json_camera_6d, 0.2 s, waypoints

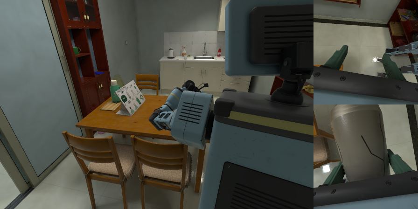R 760 102 792, 12 64 76, 97 7 -22, 89. L 362 22 1008, 74 67 -4, -42 42 -80, 80. Base. Camera 1564, -3 -90 -44
{"right": {"position": [0.760, 0.102, 0.792], "rotation": [0.196, -0.764, 0.615, 0.973, 0.075, -0.217], "gripper": 0.089}, "left": {"position": [0.362, 0.022, 1.008], "rotation": [0.524, -0.607, -0.597, -0.424, 0.422, -0.801], "gripper": 0.080}, "base": [0.000, 0.000, 0.000]}

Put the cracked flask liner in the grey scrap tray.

{"right": {"position": [0.761, 0.102, 0.793], "rotation": [0.196, -0.764, 0.615, 0.973, 0.075, -0.217], "gripper": 0.076}, "left": {"position": [0.363, 0.022, 1.009], "rotation": [0.525, -0.607, -0.597, -0.424, 0.421, -0.802], "gripper": 0.080}, "base": [0.022, -0.015, 0.032]}
